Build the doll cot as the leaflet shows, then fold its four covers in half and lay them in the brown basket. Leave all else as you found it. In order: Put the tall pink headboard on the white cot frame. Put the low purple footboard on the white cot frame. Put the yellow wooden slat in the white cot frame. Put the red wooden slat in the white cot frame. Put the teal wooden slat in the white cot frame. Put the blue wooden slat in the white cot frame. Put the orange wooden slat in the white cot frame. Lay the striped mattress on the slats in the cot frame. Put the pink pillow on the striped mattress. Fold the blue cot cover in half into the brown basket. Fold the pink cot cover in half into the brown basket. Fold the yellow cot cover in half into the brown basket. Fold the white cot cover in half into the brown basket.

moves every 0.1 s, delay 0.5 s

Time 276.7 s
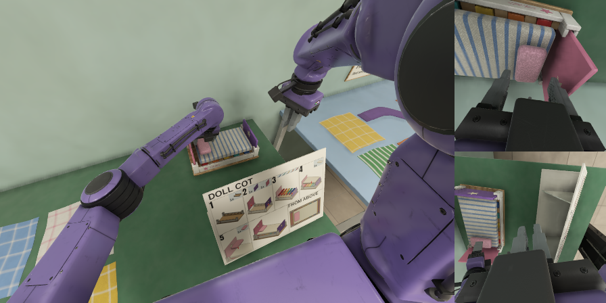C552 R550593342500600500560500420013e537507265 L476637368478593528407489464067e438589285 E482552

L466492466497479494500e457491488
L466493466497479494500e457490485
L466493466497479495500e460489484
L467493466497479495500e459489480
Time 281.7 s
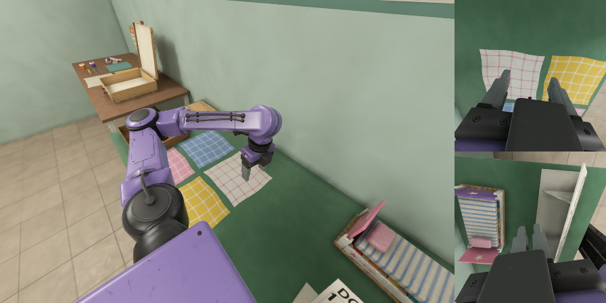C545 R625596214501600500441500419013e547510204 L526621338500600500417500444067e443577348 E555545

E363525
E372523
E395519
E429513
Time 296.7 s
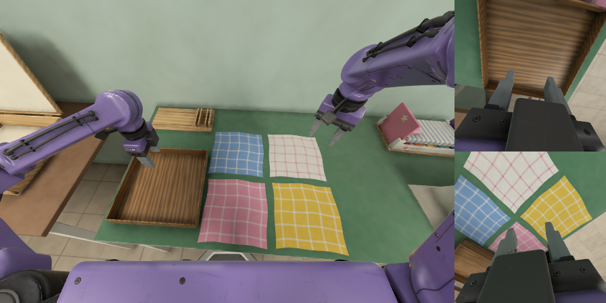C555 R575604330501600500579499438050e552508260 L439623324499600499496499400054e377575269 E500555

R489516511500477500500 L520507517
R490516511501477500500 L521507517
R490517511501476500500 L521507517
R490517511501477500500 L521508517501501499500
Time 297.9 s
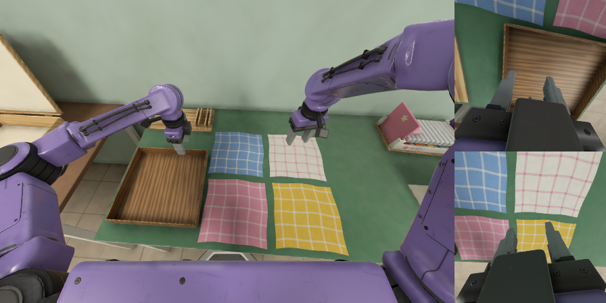C555 R565622342500600500598500521050e561515275 L461631343500600499493499400051e395580291 E500555

R481520511501477500500e499515516 L520515514500501500500
R481520511500477500500e499516516 L520515513500501500500
R481520511500477501500 L520514513
R481520511500476500500 L520514514501501499500
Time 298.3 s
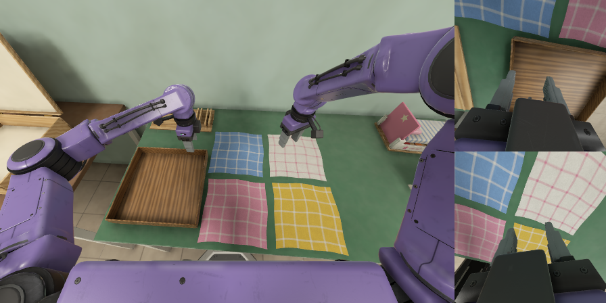C555 R559628346500600500588500548050e562519280 L468635348499600499492499400051e402582295 E500555

R481520512501476500500 L520514514
R480520512501477500500 L519514514501501500500e525510507
R481520511500477500500 L519514513500501500500
R481520511500477500500 L520514513
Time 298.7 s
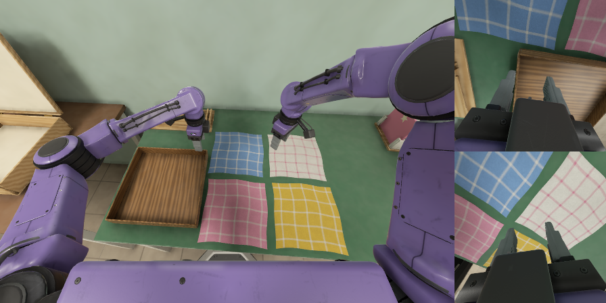C555 R553635350500600500571500570050e561524286 L475640353499600499491499400051e410585299 E500555

R481520511500476500500 L520514513500501500500
R481520511501477501500 L520514514501501500500
R482519510501478501500 L519513513501501500500
R487513507501485500500 L513509509
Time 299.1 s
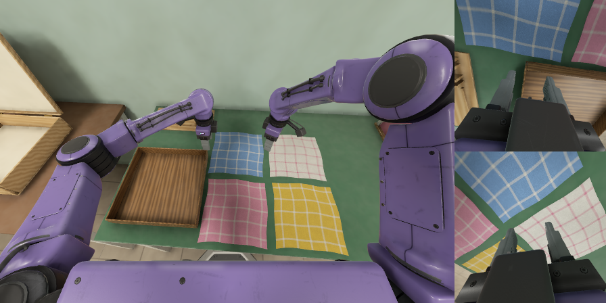C555 R546643354500600500548500588050e561531292 L482645358500600499490499400051e418587302 E500555

R493507504500492500500
hold
hold
L500500500
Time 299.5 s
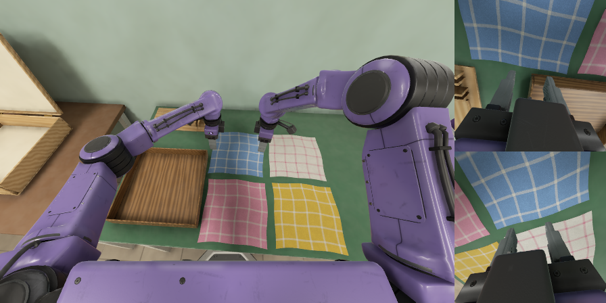C555 R540650358499600500522500598050e560539297 L489650362499600499489499401051e428589304 E500555

hold
hold
hold
R502513504 L501513504
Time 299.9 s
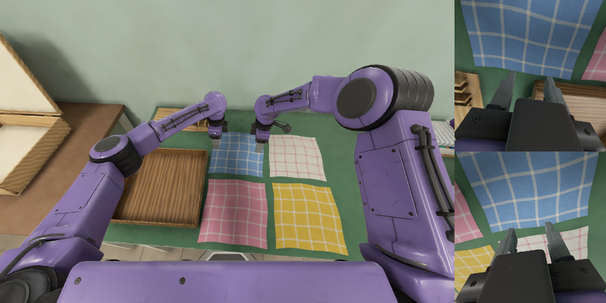C555 R537652359499600500512500599050e559543299 L491652364499600499489499401051e433590305 E500555

R503527509 L502527509e517514498
R503539511 L503538511
R503541511 L503541511
R502536507 L502536507
R501529503 L501529503
R500520500 L500520500
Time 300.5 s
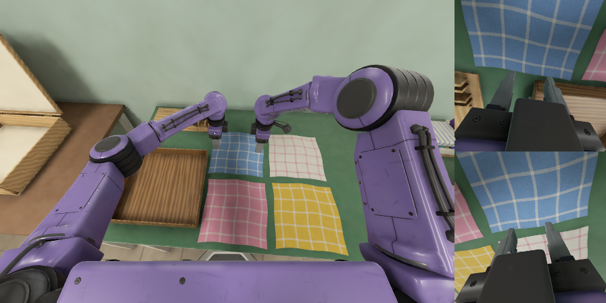C555 R537653360499600500512500599050e559544299 L491653365500600499489499401051e434590305 E500555

R500513500 L500514500
R500508500 L500509500
R500504501
R500503500
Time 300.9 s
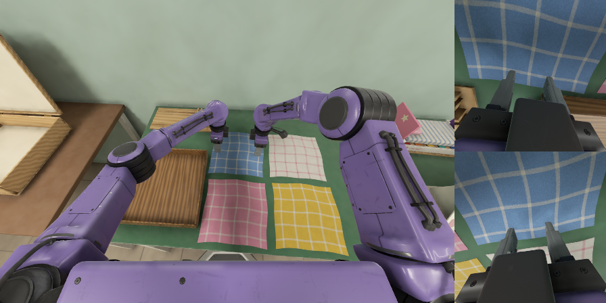C555 R538666363499600499512501599050e558555303 L492666368499600499489499401051e441596303 E500555

R500503500500499500500 L500503500500500500497
L500502500500500500509
hold
hold
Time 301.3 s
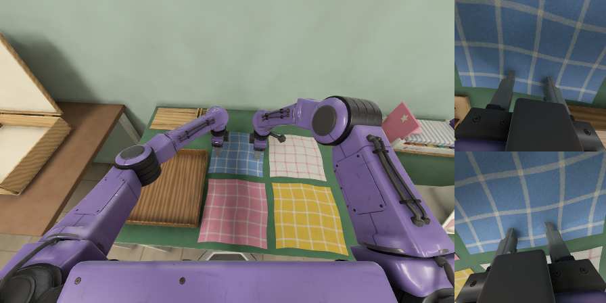C555 R538672363499600500512500599050e558560305 L492672368499600499489499401051e444598303 E500555

hold
hold
hold
R500503500500500500497 L500502500499500500497
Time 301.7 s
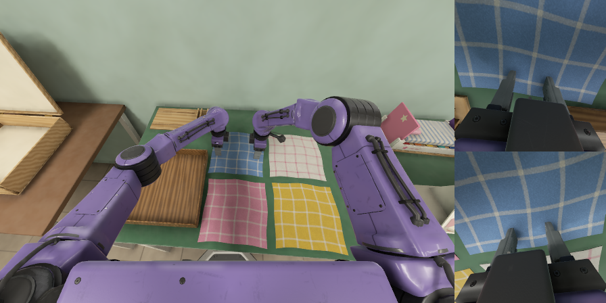C555 R538672364500600500512500599050e558560305 L492672369499600500489500401049e444598303 E500555

hold
L500502501500500500497
R500503500500500500497
L500502500500500500497
R500503501500500500497
L500502500499500500497
R500503501500500501497
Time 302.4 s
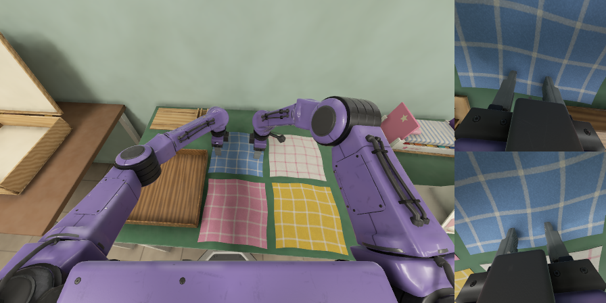C555 R538672363500600500512500599048e558560305 L492672368499600500489500401047e444598303 E500555

L500502501500500500497
R500503500500500500497
L500502501500500500497
R500503500500500500497
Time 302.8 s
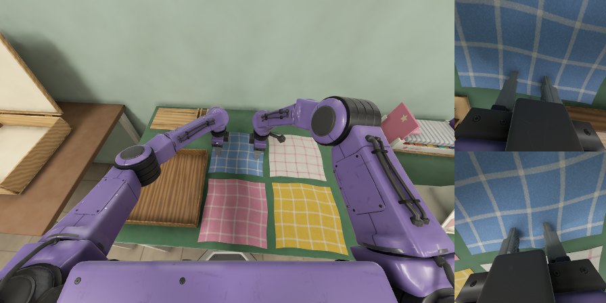C555 R538672363500600500512500599043e558560305 L492672369499600500488500401041e444598303 E500555

L500502501499500500497
R500503501500500501497
L500502500500500500497
R500503501500500500497
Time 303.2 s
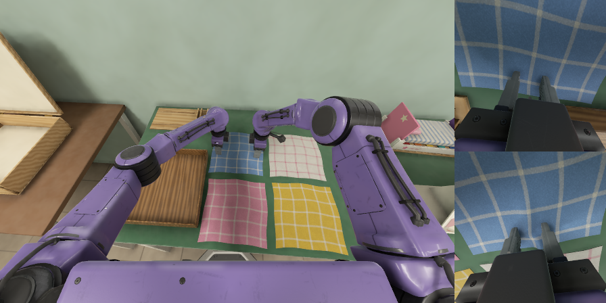C555 R538672364499600500512500599038e558560305 L492672369499600500488500401036e444598303 E500555

L500502500500500500497
R500503500500499500497
L500502501499500500497
R500503500500500500497
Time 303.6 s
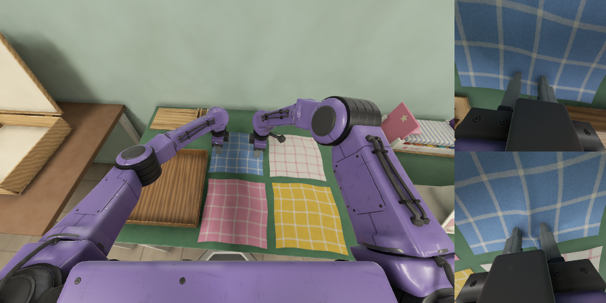C555 R538672363500600500512500599033e558560305 L492672369499600500488500401030e445598303 E500555

L500502500500500500497
R500503501500500500497
L500502500500499499497
R500503501500500501497
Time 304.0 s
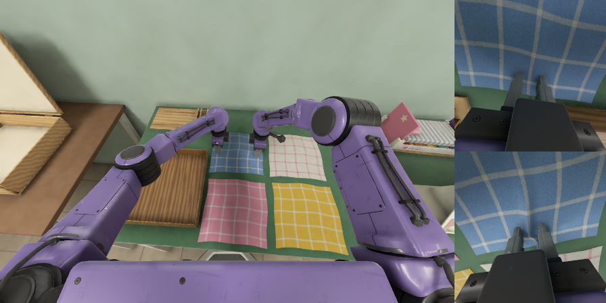C555 R538672364500600500512500599028e558560305 L492672369499600500488500401025e444598303 E500555

L500502501499500500497
R500503500500500500497
L500502501500500500497
R500503500500500500497
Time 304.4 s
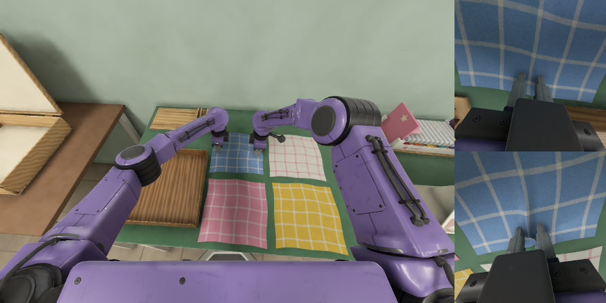C555 R538672363500600500512500599023e558560305 L492672368499600500488500401019e444598303 E500555

L500502500500500500497
R500503500500500500497
L500502500499500500497
R500503500500500500497
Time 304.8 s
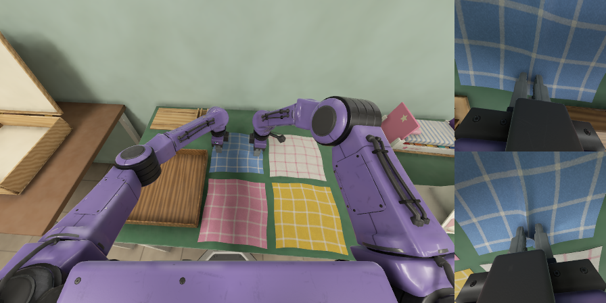C555 R538672364499600500512500599018e558560305 L492672369500600500488500401014e444598303 E500555

hold
R501503501499500501497 L500502500500500500500
hold
R501503501500500500497
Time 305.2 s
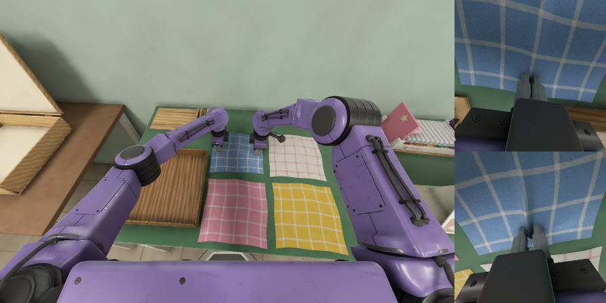C555 R538672363500600500512500599014e558560305 L492672369500600500488500401007e444598303 E500555

R501503500500500500500
hold
hold
hold
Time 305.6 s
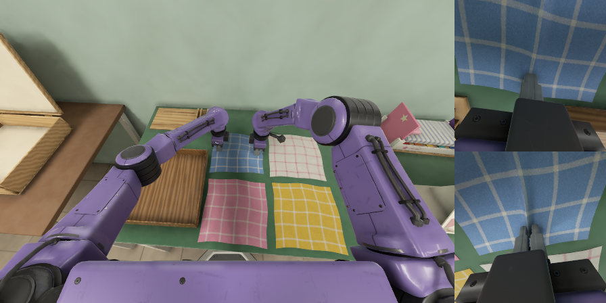C555 R538672363500600500512500599008e558560305 L492672368500600500488500401000e444598303 E500555

R500503500500500500496
hold
hold
R501503500500500500508
hold
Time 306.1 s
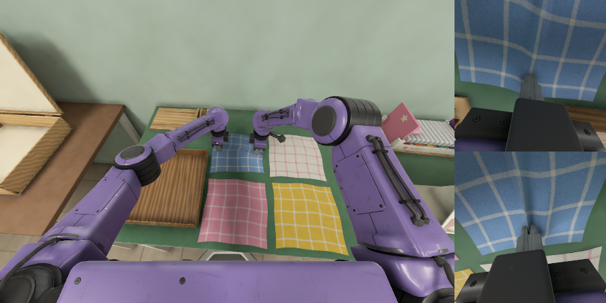C555 R538672364499600500512500599002e558560305 L493672368500600500488500401000e444598303 E500555

hold
hold
hold
hold
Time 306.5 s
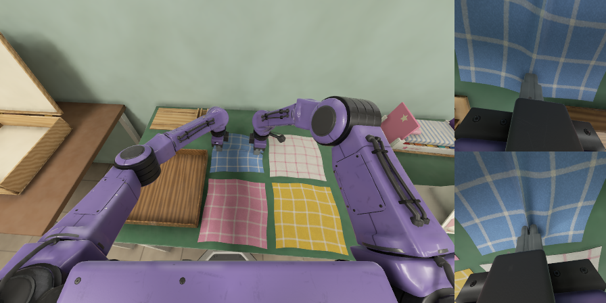C555 R538672364500600500511500599002e558560305 L492672368500600500488500401000e444598303 E500555

hold
hold
hold
L500496500e498502500
L500490500
L500489501
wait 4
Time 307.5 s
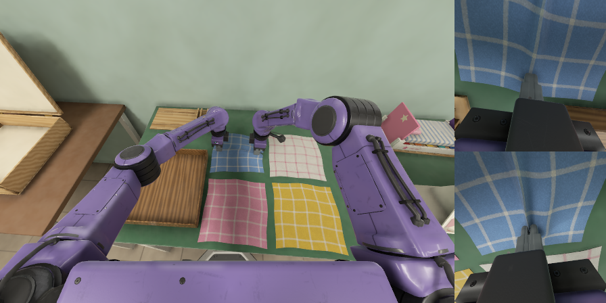C555 R538672363500600500511500599003e558560305 L492671368500600500488500401000e444598303 E500555

hold
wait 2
L501501501
hold
hold
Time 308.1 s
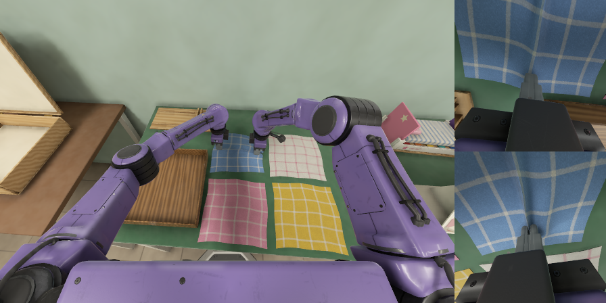C555 R538672363500600500511500599003e558560305 L492669368500600500488500401000e443597303 E500555

hold
L500500500500500500540
L500500500500500500540
L500500501500500500540
L500501501500500500524
L500503501
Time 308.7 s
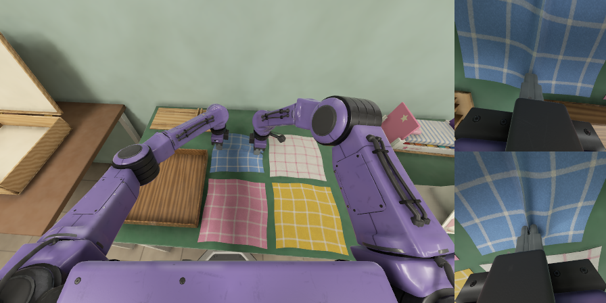C555 R538672363500600500511500599003e558560305 L493669369500600500488500401000e443597303 E500555

L501505500
L501507500
L501509500
L500509501
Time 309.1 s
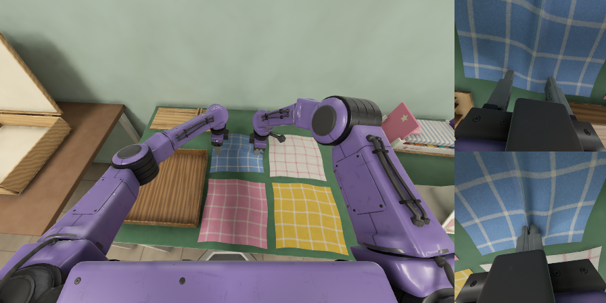C555 R538672363500600500511500599003e558560305 L492669369500600500488500401064e443597303 E500555

L500508501
hold
hold
hold
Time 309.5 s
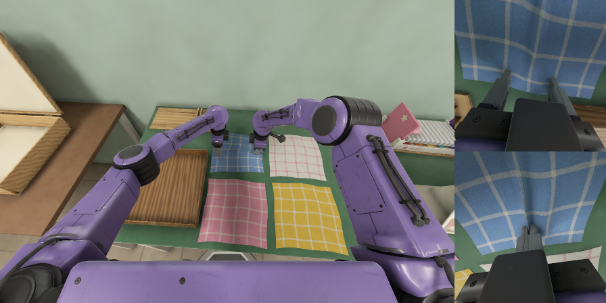C555 R538672363500600500511500599003e558560305 L493670368500600500488500401064e443597303 E500555

L500504501499500500497
hold
L500504500500500500497
hold
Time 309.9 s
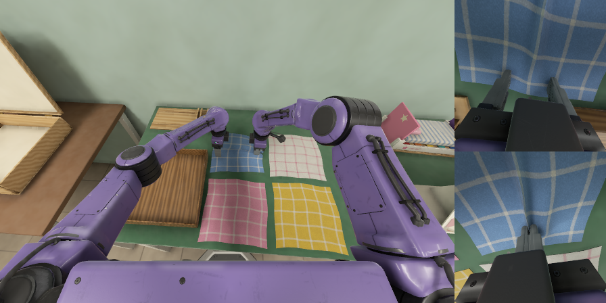C555 R538672364500600501511499599003e558560305 L493672369500600500488500401064e444598303 E500555

L500504500499500500497
hold
L500504500499500500497
hold
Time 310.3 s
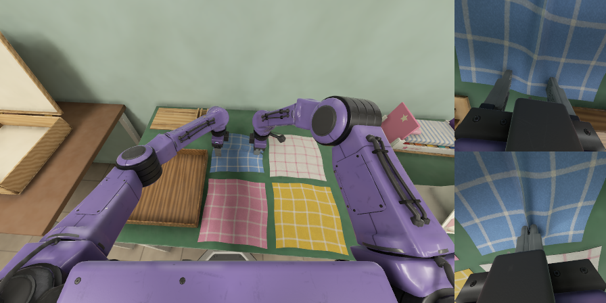C555 R538672364500600501511499599003e558560305 L493672369500600500488500401059e445598303 E500555

L500504499500500500497
hold
L500504500499499500497
hold
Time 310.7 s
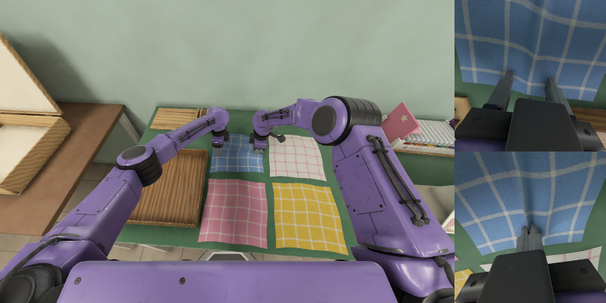C555 R538672364500600501511499599003e558560305 L493672369500600500488500401056e445598303 E500555

L500504500499500500497
L499504500
L499504500500500500497
hold
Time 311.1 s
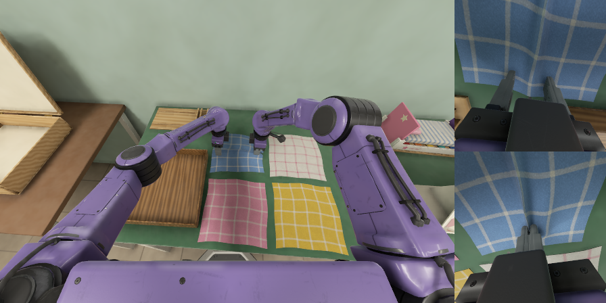C555 R538672364500600501511499599003e558560305 L493672369499600500488500401051e445598303 E500555

L499504500499500500497
hold
L500504500499500500497
hold
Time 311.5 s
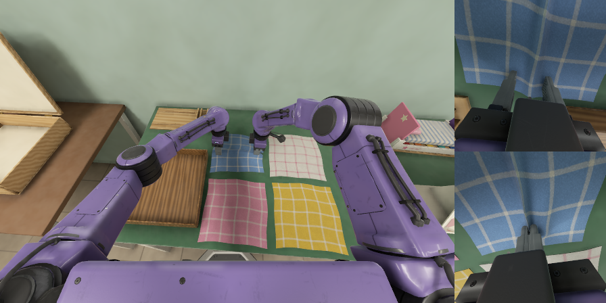C555 R538672364500600501511500599003e558560305 L493672369499600500488500401044e445598303 E500555

L500504500500499500497
hold
L499504500499500500497
hold
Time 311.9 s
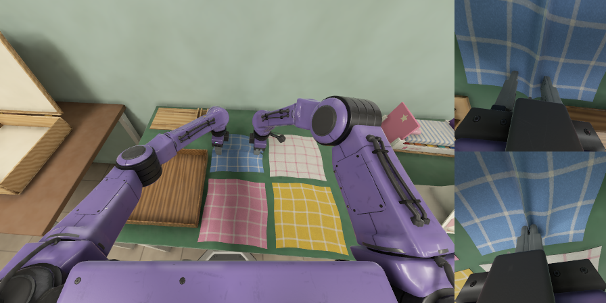C555 R538672364499600501511499599003e558560305 L493672369500600500488500401039e445598303 E500555

L500504500499500500497
hold
L500504499500500500497
hold
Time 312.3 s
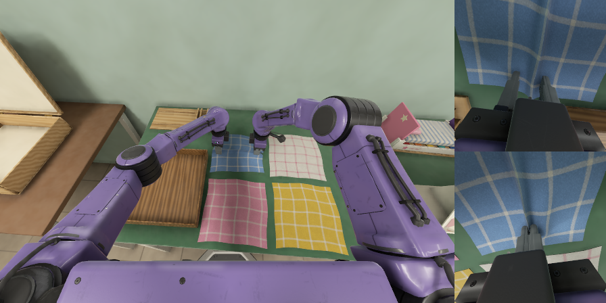C555 R538672364500600501511499599003e558560305 L493672369499600500489500401034e445598303 E500555

L500504499499500500497
hold
L500504500499499500497
hold
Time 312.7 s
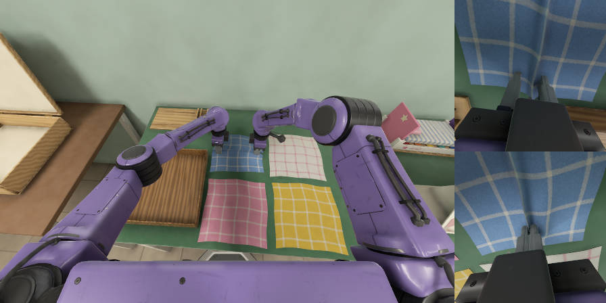C555 R538672364500600501511499599003e558560305 L493672369499600500488500401029e445598303 E500555

L499504500500500500497
hold
L499504500499500500497
hold
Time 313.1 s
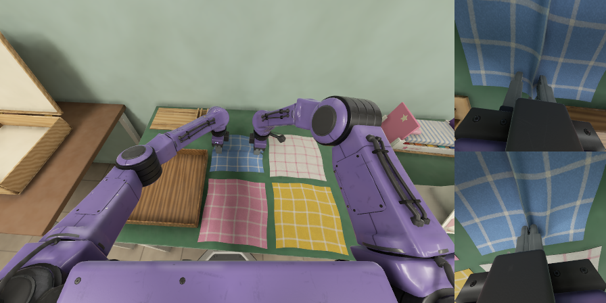C555 R538672364500600501511499599003e558560305 L493672369499600500488500401027e445598303 E500555

L500504500499500500497
hold
L500504500500500500497
hold
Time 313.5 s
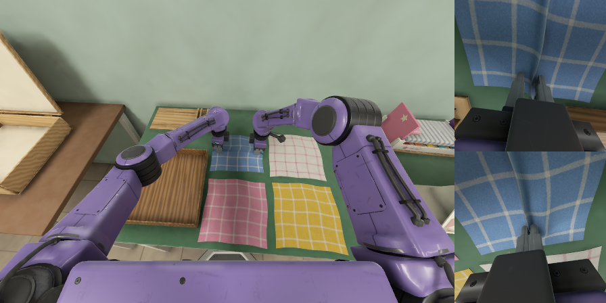C555 R538672364500600501511499599003e558560305 L493672369499600500488500401022e445598303 E500555

L500504500499499500497
hold
L500504500499500499497
hold
